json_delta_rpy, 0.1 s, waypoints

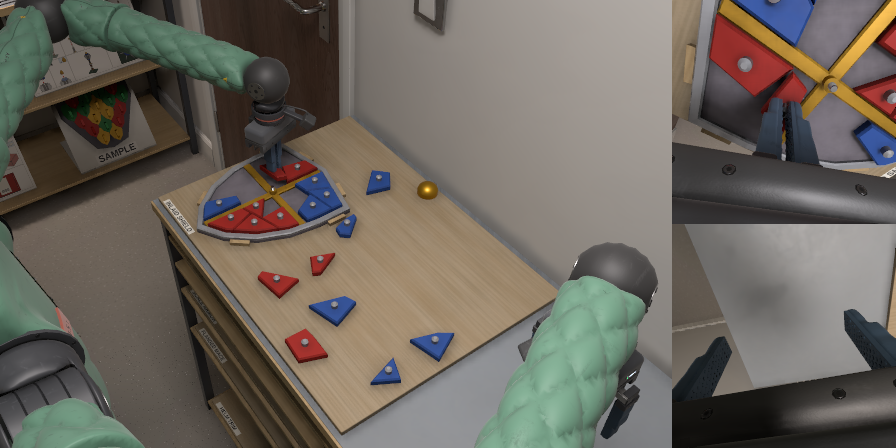R 622 -581 272, 0 0 -100, 0 100 0, 110. L 690 238 64, 0 0 -100, -94 -34 0, 6. Base. Camera 82 -834 1084, 42 58 -70, 81 -59 -1

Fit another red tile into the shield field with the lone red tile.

{"right": {"position": {"x": 0.3, "y": -0.5, "z": -0.4}, "rotation": {"roll": 0.2, "pitch": 0.2, "yaw": 0.0}}, "left": {"position": {"x": -1.6, "y": 0.9, "z": -13.0}, "rotation": {"roll": -0.1, "pitch": -0.1, "yaw": 0.2}, "grip": 0.00}}
